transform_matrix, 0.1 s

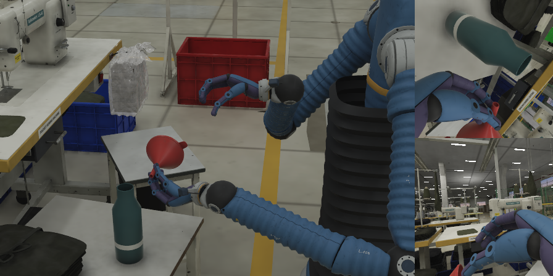R 575 192 913, 74 51 -44, 67 -56 49, 45, tips 15 11 144, 23 71 142, 6 72 143, -10 72 137. L 709 324 756, 71 -58 41, -42 12 90, 12, tips 15 -30 145, 24 -57 143, 6 -57 143, -10 -51 137. Camera 353 1884 1578, 12 -90 -41, -99 -13 0
right matrix: -0.002 0.669 0.743 0.575 0.656 -0.560 0.506 0.192 0.755 0.489 -0.437 0.913; gripper: 0.045; thumb: 0.015 0.011 0.144; index: 0.023 0.071 0.142; middle: 0.006 0.072 0.143; ring: -0.010 0.072 0.137
left matrix: 0.570 -0.419 0.706 0.709 0.807 0.123 -0.578 0.324 0.155 0.899 0.409 0.756; gripper: 0.012; thumb: 0.015 -0.030 0.145; index: 0.024 -0.057 0.143; middle: 0.006 -0.057 0.143; ring: -0.010 -0.051 0.137

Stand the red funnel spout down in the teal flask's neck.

right matrix: -0.015 0.634 0.773 0.571 0.665 -0.571 0.482 0.215 0.747 0.521 -0.413 0.905; index: 0.023 0.072 0.142
left matrix: 0.573 -0.396 0.718 0.705 0.820 0.266 -0.507 0.334 0.010 0.879 0.476 0.764; gripper: 0.000; thumb: 0.017 -0.046 0.143; index: 0.021 -0.046 0.138; middle: 0.006 -0.051 0.140; ring: -0.010 -0.052 0.137
